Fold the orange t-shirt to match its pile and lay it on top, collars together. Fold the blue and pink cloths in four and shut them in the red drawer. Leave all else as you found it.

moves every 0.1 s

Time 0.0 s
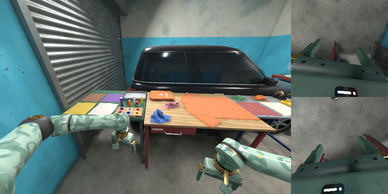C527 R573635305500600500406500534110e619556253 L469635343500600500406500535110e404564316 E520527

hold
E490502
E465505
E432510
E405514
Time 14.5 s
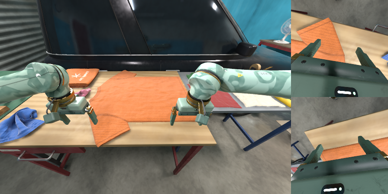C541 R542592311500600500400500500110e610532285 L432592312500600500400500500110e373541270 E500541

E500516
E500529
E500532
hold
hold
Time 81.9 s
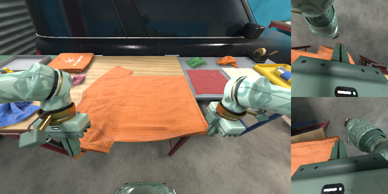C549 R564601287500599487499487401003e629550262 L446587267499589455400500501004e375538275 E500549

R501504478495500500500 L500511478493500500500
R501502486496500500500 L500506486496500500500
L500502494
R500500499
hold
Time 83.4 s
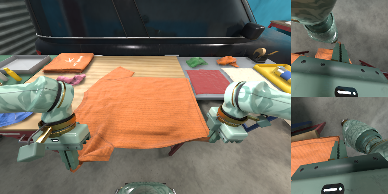C549 R564602283500598482499482402003e629550261 L446590261499586449400500501004e375541274 E500549

R500499499
hold
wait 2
R500500501
R500500503 B497500501
R501500506 B493500501
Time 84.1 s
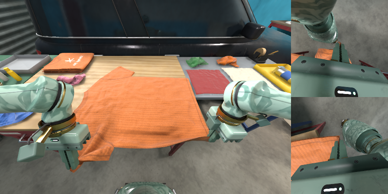C549 R564602283500598482500482402003e629550261 L446590260499586448400500501004e375541274 E500549

R501499508 B490500502
R501499509 B488500502
R501499510 B488500502
R501499509501501500500 B489500502
R501500507 B492500501
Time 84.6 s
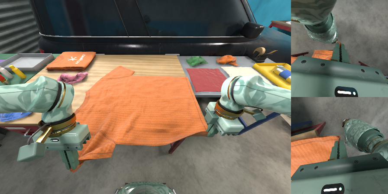C549 R565602289500599483499483402003e628550263 L446590261499586449400500501004e375541275 E500549

hold
R500500501
hold
hold
hold
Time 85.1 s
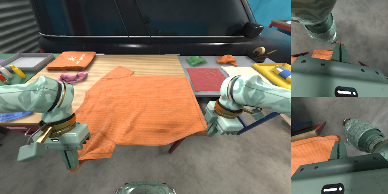C549 R565602289500599483499483401003e628551263 L446590261499586449400500501004e375541274 E500549

hold
hold
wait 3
R500497502 L500493507502500500500
R501493504 L500486514505500500500
R501491506 L500483518506500500500
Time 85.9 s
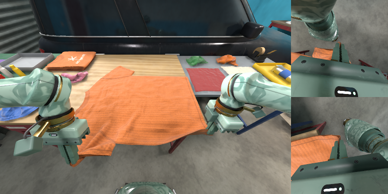C549 R565600290500599483499483401003e628550264 L446586264499588452400500501004e375539274 E500549

R501492506 L500484518505500500500
R501493506 L500485519505500500500
R501493506 L500485519506501500500
R501493506 L500486519506500500500
R501493506499500500500 L500488519506500500500
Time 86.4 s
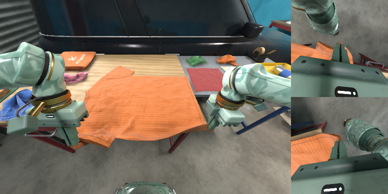C549 R565597294500599483499483402003e627548265 L446579275500592461400500501004e376533276 E500549

R501494507 L500489520506500500500
R501495507499500500500 L500490520506500500500
R501495507499500500500 L500490520506500500500
R501495507498500500500 L500490520506500500500
R501495507 L500490521506500500500
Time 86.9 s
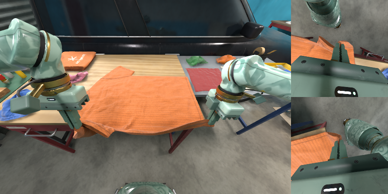C549 R566594298500598480499480402003e626547268 L446574286500596471400500501004e378529277 E500549

R502496508 L500491522506500500500
R502496509499500500500 L500493523506500500500
R501497510498500500500 L500495524505500500500
R501498510497500500500 L500496526504500500500
R501498510 L500497527503500500500
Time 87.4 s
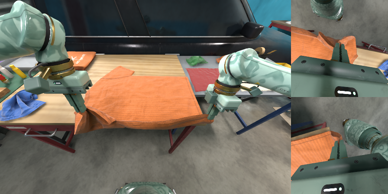C549 R567593303499597476499476403003e624546271 L446571299500598479400500501004e380527279 E500549

R502498511498500500500 L500498526503500500500e507505509
R502499511498500500500 L500499525503500500500
R501501510498500500500 L500502524
R501502510498500499500 L500504523500500500500
R501502510 L500506522499500500500
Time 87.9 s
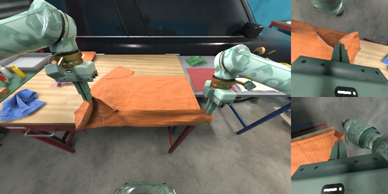C549 R567593309500596473499473404003e622546275 L446571312500598481400500501004e384529284 E500549

R501503510498500500500 L501507522499500500500
R501503510 L501508521499500500500
R501503510499500500500 L501508520499500500500
R500503510499500500500 L500508520499500500500
R500504510498500500500 L500509519498500500500
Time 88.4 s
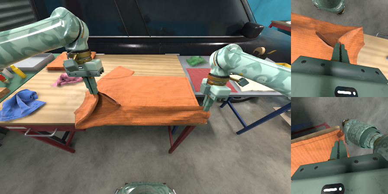C549 R568595314500595470499470405003e619547278 L447576323500598478400500502004e390532289 E500549

R500505510498500500500 L501511518497500500500
R501506509498500500500 L501513517497500500500
R501506509498500500500 L500514516497500500500
R500506509498500500500 L500515515497500500500
R500506509498500500500 L500516515497500500500
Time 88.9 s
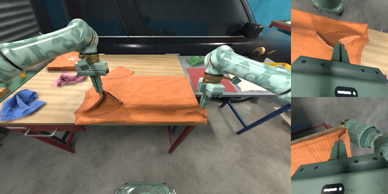C549 R568598319499594466499466406003e615549282 L447583332500596472400500501004e396536294 E500549

R500507509498500500500 L501517515496499501500
R500507509498500500500 L501516515496500500500e517513510
R500508508498500500500 L501517514496500500500
R500509508498500500500 L501518513496500500500
R500510508498500500500 L501519513495500500500
